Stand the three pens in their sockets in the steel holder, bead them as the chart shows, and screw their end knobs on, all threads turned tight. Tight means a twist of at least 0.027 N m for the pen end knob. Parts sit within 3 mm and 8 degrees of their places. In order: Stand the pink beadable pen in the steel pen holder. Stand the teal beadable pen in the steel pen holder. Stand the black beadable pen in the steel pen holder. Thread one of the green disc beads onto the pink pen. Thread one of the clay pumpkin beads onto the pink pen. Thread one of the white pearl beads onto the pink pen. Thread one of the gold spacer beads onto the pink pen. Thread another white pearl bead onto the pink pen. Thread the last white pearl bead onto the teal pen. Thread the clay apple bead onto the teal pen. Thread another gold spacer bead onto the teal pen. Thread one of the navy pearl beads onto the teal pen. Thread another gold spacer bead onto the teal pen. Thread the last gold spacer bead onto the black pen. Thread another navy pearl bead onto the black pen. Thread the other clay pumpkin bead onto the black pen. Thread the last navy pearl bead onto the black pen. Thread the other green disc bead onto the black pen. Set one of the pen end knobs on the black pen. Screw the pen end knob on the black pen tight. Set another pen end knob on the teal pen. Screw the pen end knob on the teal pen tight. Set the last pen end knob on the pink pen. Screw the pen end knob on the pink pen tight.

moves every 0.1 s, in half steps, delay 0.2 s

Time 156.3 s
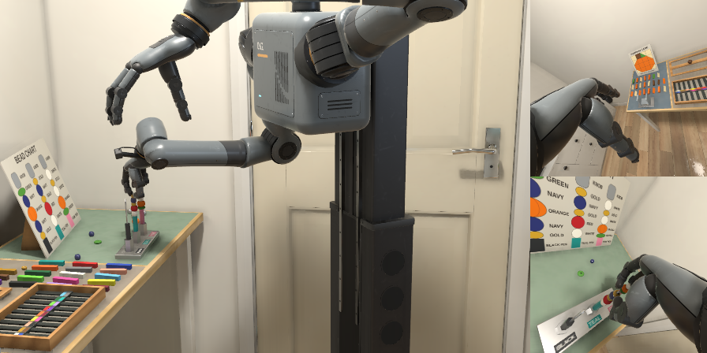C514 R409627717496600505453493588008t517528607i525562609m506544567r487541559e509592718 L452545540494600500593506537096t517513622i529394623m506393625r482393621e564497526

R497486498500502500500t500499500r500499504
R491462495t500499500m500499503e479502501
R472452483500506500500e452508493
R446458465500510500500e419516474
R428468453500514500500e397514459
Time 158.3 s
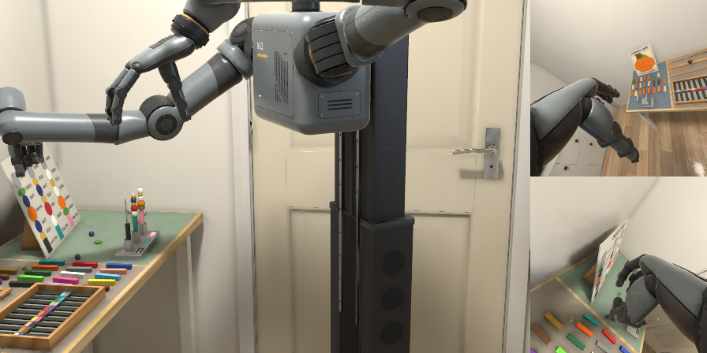C514 R348600679499600507500493600010t517528608i526564609m506543575r487540566e437567675 L452545540494600500593506537096t517513622i529394623m506393625r482393621e564497526

R499498502
hold
R500500500500502500500
hold
R500500497
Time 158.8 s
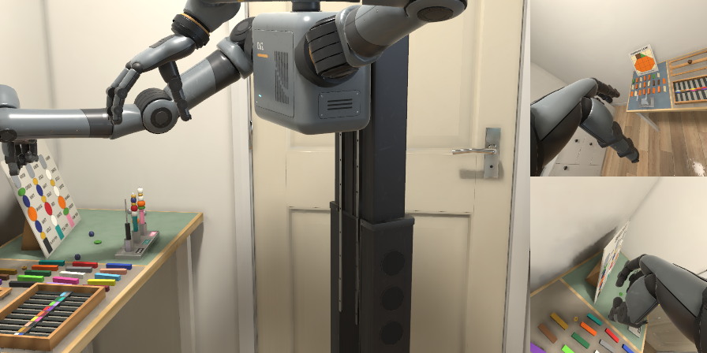C514 R347599678498600507500493600010t517528608i526564609m506544575r487540566e434562673 L452545540494600500593506537096t517513622i529394623m506393625r482393621e564497526

hold
hold
R502502501 L502502501
R502510501e500514503 L500510500e502508501
R500520500e500524503 L500520500e502520501
R500530500e500532503 L500530500e500532500
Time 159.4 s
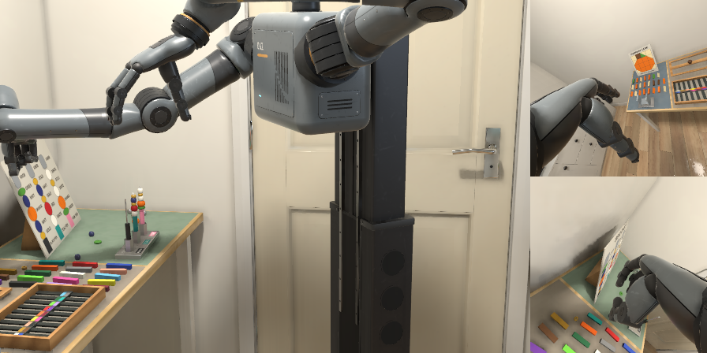C514 R347600677498600507501493600010t517528608i526564609m506544575r487540566e434562672 L452545540494600500593506537096t517513622i529394623m506393625r482393621e564497526

R498538499e500538500 L500538500e500538500
R500548500e500544500 L500548500e500542500
R500554500e503546500 L500556500e500544500
R500552500e503544500 L500550500e500544500
R500544500e500544500 L500544500e500544500
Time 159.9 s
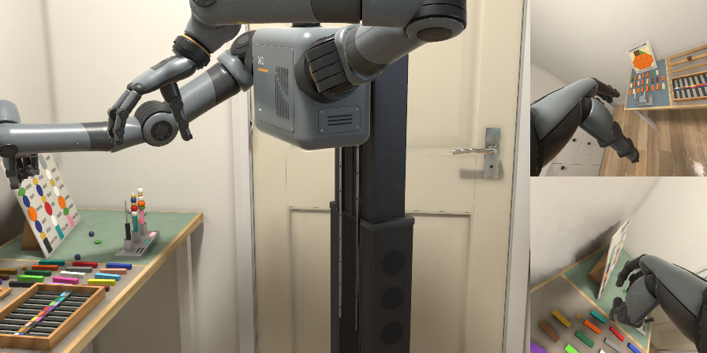C514 R347609677499600507501493600010t517528608i526564609m506543575r487540566e434571672 L452555540494600500593506537096t517513622i529394623m506393625r482393621e564505526

R500540500e500544500 L500540500e500544500
R500544500e502544501 L502544501e500544500
R500542500e500544500 L502542501e500544500
R499542502e500544500 L500542500e500544500
R500542500e500544500 L500542500e500544500
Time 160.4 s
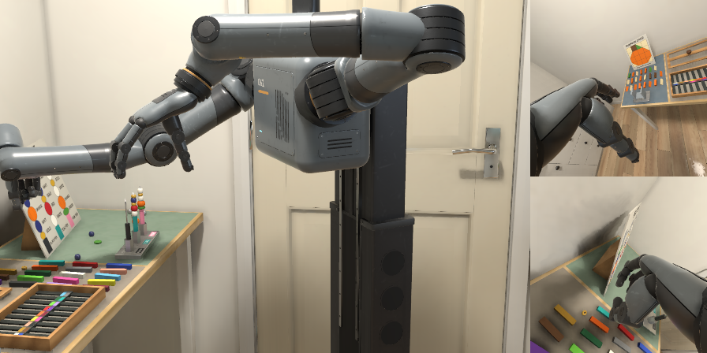C514 R347623677498600507501493600010t517528608i526564609m506544575r487540566e434583672 L452568540494600500593506537096t517513622i529394623m506393625r482393621e564518526

R500542500e502544501 L500542500e500544500
R500544500e502546501 L500544500e500544500
R500542500e502544501 L500542500e500544500
R500542500e501544498 L500542500e500544500
R500544500e501544498 L500544500e500544500
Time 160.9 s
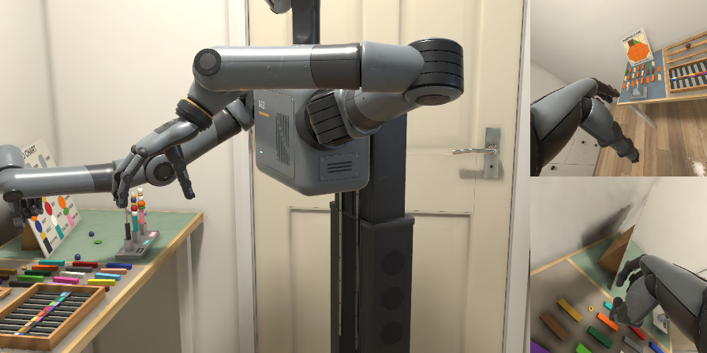C514 R346635677498600507501493600010t517528608i526564609m506543575r487540566e434595672 L452580540494600500593506537096t517513622i529394623m506393625r482393621e564530526

R502546501e502546501 L502546501e500544500
R502544501e502544501 L502544501e500544500
R500538500e500542500 L500538500e500542500
R500532500e500542500 L500530500e500542500
R500520500e499532502 L500522500e500532500
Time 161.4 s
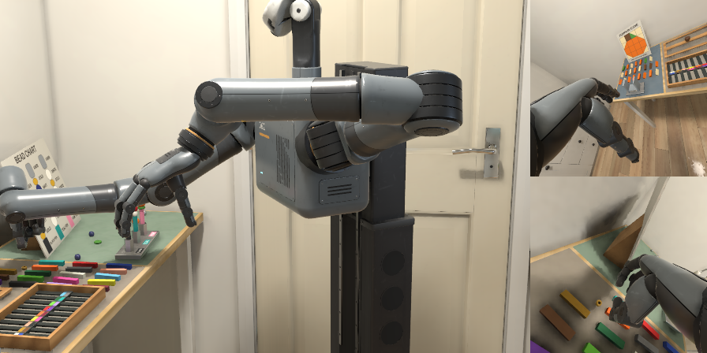C514 R347647677498600507501493600010t517528608i526564609m506544575r487540566e434608672 L452592540494600500593506537096t517513622i529394623m506393625r482393621e564542526

R500510500 L500510500e500514500
Le500502500
hold
hold
hold
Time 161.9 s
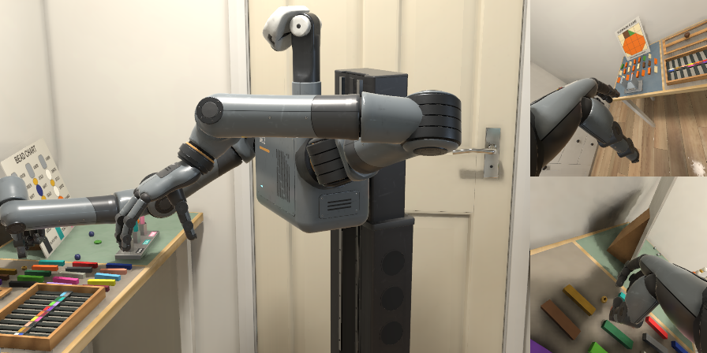C514 R346652677498600507501493600010t517528608i526564609m506543575r487540566e434614673 L452597540494600500593506537096t517513622i529394623m506393625r482393621e564549527

R493510499500498500500
R488518498
R493520499
R498520499
R500524500
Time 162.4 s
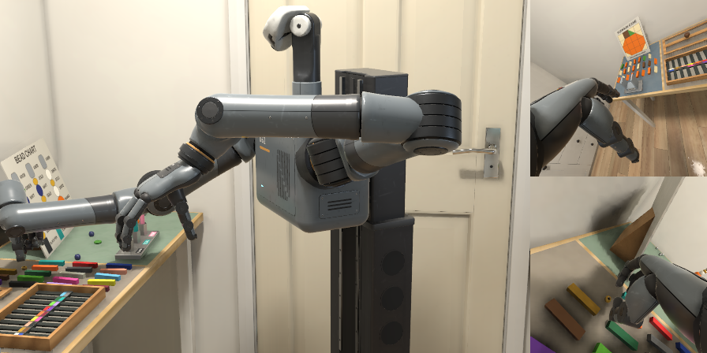C514 R345655677499600507500493600010t517528608i526564609m506543575r487540566e433613672 L452597540494600500593506537096t517513622i529394623m506393625r482393621e564549526

R500524500
R500522500
R500520500
R500514500
R500508500
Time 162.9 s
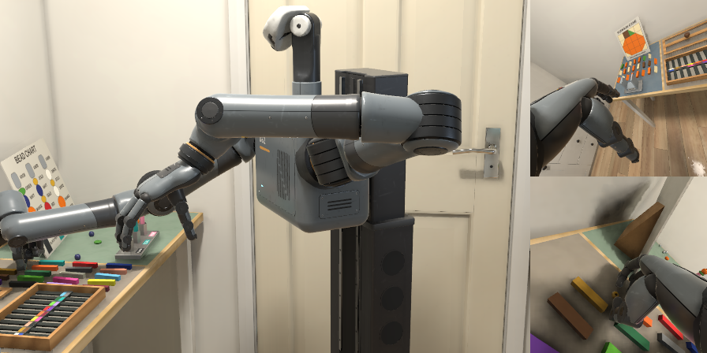C514 R345661677498600507500493600010t517528608i526564609m506543575r487540566e433613671 L452597540494600500593506537096t517513622i529394623m506393625r482393621e564549526

R500504500
hold
hold
Rt500502501i500497500
Rt500505500i500495499
Ri500495499
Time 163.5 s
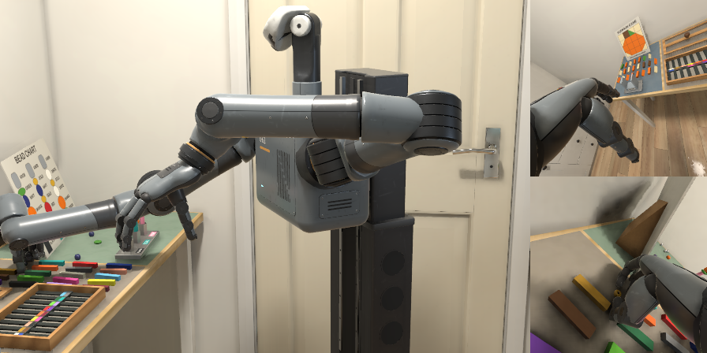C514 R345662677498600507500493600009t517528607i526564609m506543575r487540566e433612671 L452597540494600500593506537096t517513622i529394623m506393625r482393621e564549526

R500504503i500495500 L499500502
Ri500495500
Ri500495500
Rt500498500i500499499
Rt500501499i500498498m500500498r500501498
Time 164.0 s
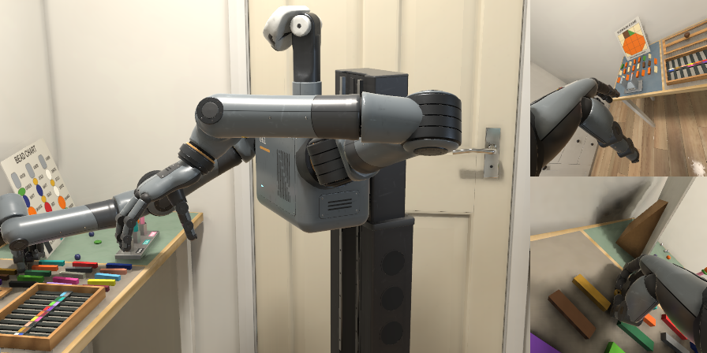C514 R345662677498600507500493600001t518532607i525557609m506543575r487540566e433613671 L452597540494600500593506537096t517513622i529394623m506393625r482393621e564549526

Ri500499498m500500497r500500497
Rt501504499i500497499
R501502498m500500497r500500497 L501500498
Rm500500497r500500497
Rt500503500i500497499m500500497
R500500500m500500497r500500497
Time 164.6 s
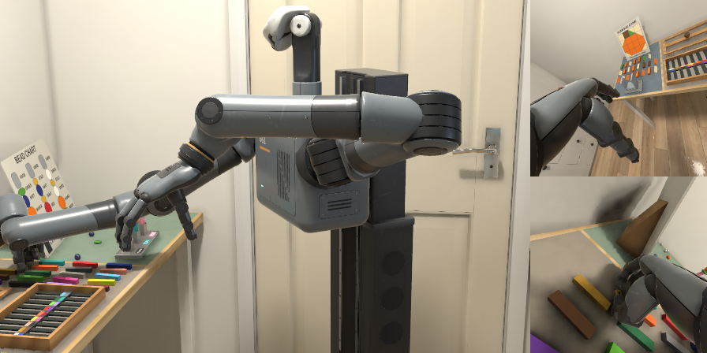C514 R345662677498600507500493600001t518533606i525556608m506544572r487540563e433613671 L452597540494600500593506537096t517513622i529394623m506393625r482393621e564549527

R500496500m500500497e500494500 L499494502e498496499
R499486502e500484500 L499484502e498486499
R499474502t501504499i500496498m500501498r500501499e500474500 L500476500e500474500
R500464500e500466500 L503466500e500466500
R500456500e502462501 L502456501e500462500
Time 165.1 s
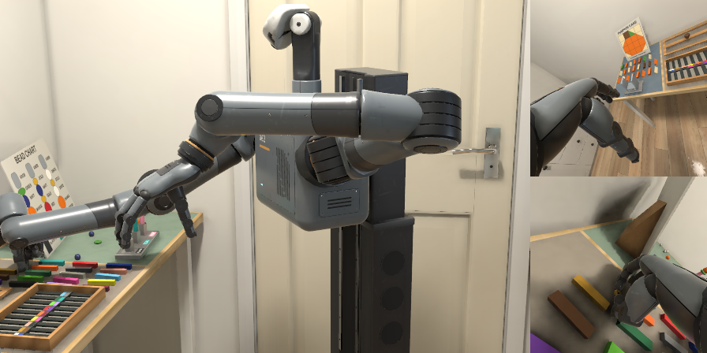C514 R345662677499600507500493600000t517533607i525556609m506544567r487540559e433611671 L452596540494600500593506537096t517513622i529394623m506393625r482393621e564547526

R500450500e502462501 L500452500e500460500
R500454500e502462501 L500456500e500462500
R500462500e500462500 L500460500e500462500
R500462500e500462500 L500460500e500462500
R500464500e500464500 L500464500e500462500
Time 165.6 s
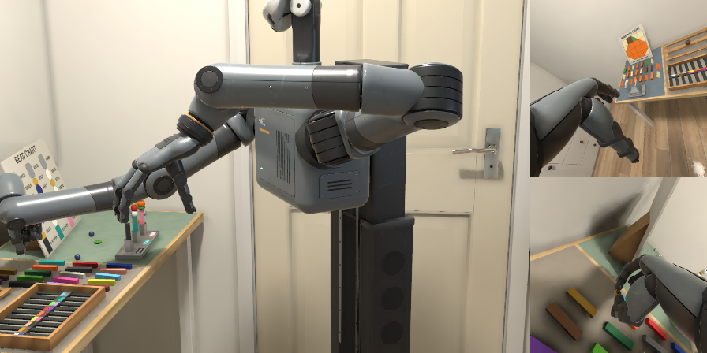C514 R345649677498600507500493600001t517533607i525556609m506545566r487541558e433601671 L452584540494600500593506537096t517513622i529394623m506393625r482393621e565537526

R502464501e500464500 L500466500e500464500
R502462501e502462501 L500462500e500462500
R500462500e500460500 L502460501e500460500
R500460500e500460500 L502462501e500460500
R500460500e501460498 L500462500e500460500
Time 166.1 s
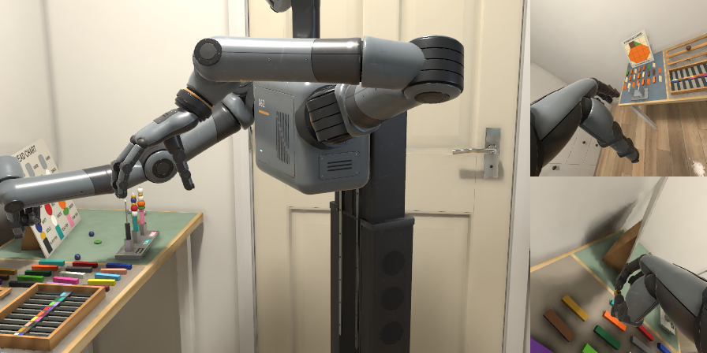C514 R345639677498600507500493600001t517533607i525556609m506545566r487541558e433591671 L452573540494600500593506537096t517513622i529394623m506393625r482393621e564527526

R500460500e500460500 L500460500e498460499
R500460500e500460500 L500460500e500460500
R500460500e500462500 L500460500e500460500
R500464500e500462500 L500464500e500462500
R500462500e500462500 L500462500e500462500
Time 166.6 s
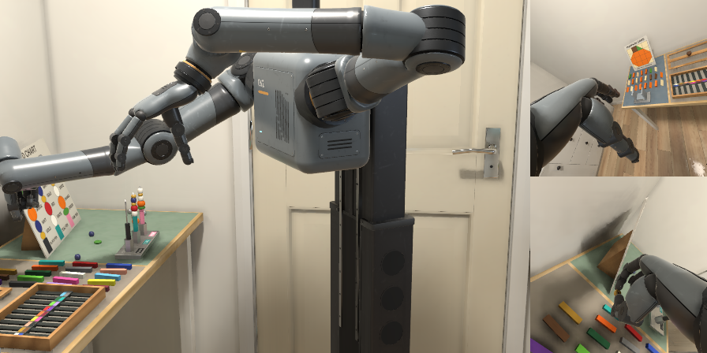C514 R345628677498600507500493600001t517533607i525556609m506545566r487541558e433580671 L452562540494600500593506537096t517513622i529394623m506393625r482393621e565516527

R500464500e500462500 L500462500e500462500
R500462500e500462500 L500462500e500464500
R502462501e500464500 L502464501e500464500
R500464500e501462498 L502464501e500462500
R500470500e501462498 L500468500e500462500
